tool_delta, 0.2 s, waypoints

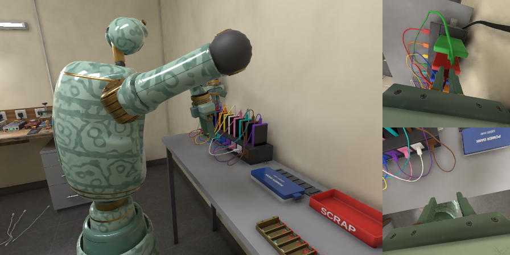R 56 237 778, 19 98 7, 36 0 -93, 50. L 142 222 1269, 8 97 -21, 94 0 35, 13. Base. Camera 406, -1 26 96, 100 4 0

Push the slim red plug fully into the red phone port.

R500500500 L499501501501500500488 B500500500
